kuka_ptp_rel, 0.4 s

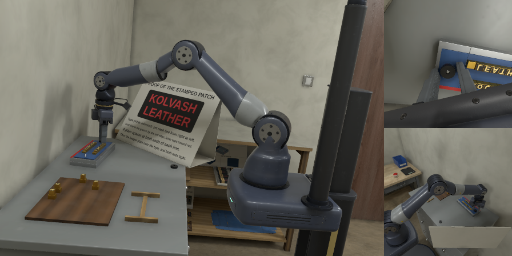R joints 20 61 46 0 73 137, 653 -215 993, 1 0 -100, -39 92 0, 32. Torso joints 587. Base. Camera 377 1059 1379, -5 -97 -23, -99 2 11

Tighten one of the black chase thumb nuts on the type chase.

PTP_REL {A1 0.09, A2 0.38, A3 -0.61, A4 0.16, A5 0.77, A6 -50.67}
